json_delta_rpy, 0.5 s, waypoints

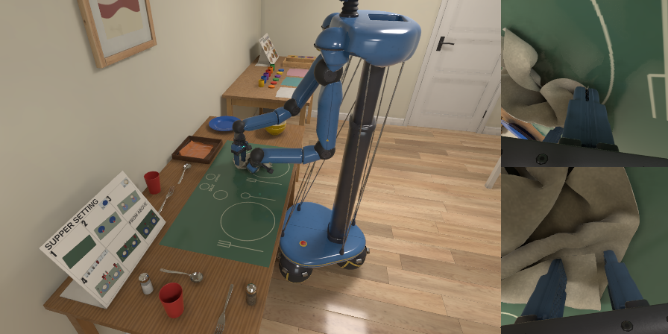R 508 68 774, 0 -1 -100, 44 90 -1, 44. L 403 140 781, 21 -57 -79, 51 76 -41, 2. Base. Camera 70 1452 1719, 22 -80 -56, -97 -26 -1

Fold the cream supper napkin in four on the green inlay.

{"right": {"position": {"x": -0.8, "y": -0.8, "z": -3.3}, "rotation": {"roll": 0.0, "pitch": 0.1, "yaw": -0.5}, "grip": 0.35}, "left": {"position": {"x": 0.7, "y": 0.2, "z": -0.3}, "rotation": {"roll": -0.1, "pitch": 0.1, "yaw": 0.0}, "grip": 0.00}}
